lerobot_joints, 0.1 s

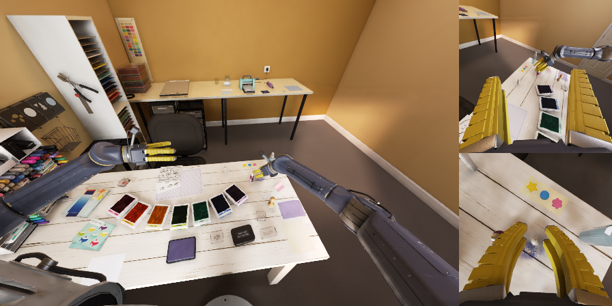R joints 57 17 -72 62 77 -52 -173, 768 -20 26, 40 44 -80, 74 -67 0, 32. L joints 3 69 -7 111 -60 40 -53, 549 363 314, 59 -78 -21, -70 -62 35, 110. Camera 103 18 734, 74 16 -65, 21 -98 0
{"right_j1.pos": 56.9, "right_j2.pos": 16.6, "right_j3.pos": -72.4, "right_j4.pos": 62.2, "right_j5.pos": 76.6, "right_j6.pos": -52.2, "right_j7.pos": -172.9, "right_grip.pos": 29, "left_j1.pos": 2.7, "left_j2.pos": 69.0, "left_j3.pos": -6.8, "left_j4.pos": 111.3, "left_j5.pos": -60.0, "left_j6.pos": 40.2, "left_j7.pos": -52.9, "left_grip.pos": 100}

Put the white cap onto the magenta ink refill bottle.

{"right_j1.pos": 61.3, "right_j2.pos": 16.7, "right_j3.pos": -82.9, "right_j4.pos": 60.2, "right_j5.pos": 81.2, "right_j6.pos": -45.1, "right_j7.pos": -172.9, "right_grip.pos": 28, "left_j1.pos": 2.6, "left_j2.pos": 69.0, "left_j3.pos": -6.8, "left_j4.pos": 111.3, "left_j5.pos": -60.0, "left_j6.pos": 40.2, "left_j7.pos": -52.9, "left_grip.pos": 100}
